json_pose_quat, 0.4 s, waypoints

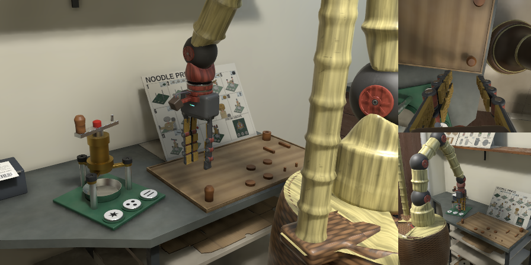R 446 163 935, 0 0 -100, -93 -38 0, 46. Base. Camera -429 566 1372, 85 -39 -35, -41 -91 1
{"arm": {"position": [0.446, 0.163, 0.935], "rotation": [0.000, 0.831, -0.557, -0.001], "gripper": 0.046}, "base": [0.000, 0.000, 0.000]}

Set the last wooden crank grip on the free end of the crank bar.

{"arm": {"position": [0.437, 0.138, 0.907], "rotation": [0.003, 0.831, -0.557, 0.002]}}
